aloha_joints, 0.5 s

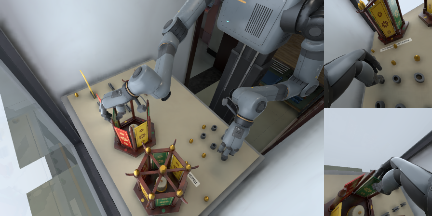R joints 56 7 -46 55 1 -83 85, 734 -48 191, 12 -5 -99, 81 -58 13, 15, tips 16 32 123, 25 63 125, 6 63 125, -13 40 65. L joints -21 17 -18 126 -15 -74 45, 422 274 86, -1 -1 -100, -90 -43 1, 13, tips 16 -32 123, 25 -62 124, 6 -62 125, -13 -40 66. Torso joints 749. Base. Camera 827 354 748, -39 -47 -79, -80 60 4
[-0.374, 0.293, -0.312, 2.194, -0.269, -1.284, 0.789, 0.14, 0.016, -0.032, 0.123, 0.025, -0.062, 0.124, 0.006, -0.062, 0.125, -0.013, -0.040, 0.066, 0.979, 0.114, -0.799, 0.957, 0.012, -1.443, 1.476, 0.15, 0.016, 0.032, 0.123, 0.025, 0.063, 0.125, 0.006, 0.063, 0.125, -0.013, 0.040, 0.065, 0.749, 0.000, 0.000, 0.000]

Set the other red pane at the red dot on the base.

[-0.375, 0.293, -0.312, 2.194, -0.269, -1.283, 0.789, 0.14, 0.017, -0.032, 0.123, 0.025, -0.061, 0.124, 0.006, -0.062, 0.124, -0.013, -0.040, 0.067, 0.996, 0.124, -0.774, 0.998, 0.018, -1.489, 1.449, 0.15, 0.016, 0.032, 0.123, 0.025, 0.062, 0.125, 0.006, 0.063, 0.125, -0.013, 0.040, 0.067, 0.749, 0.000, 0.000, 0.000]
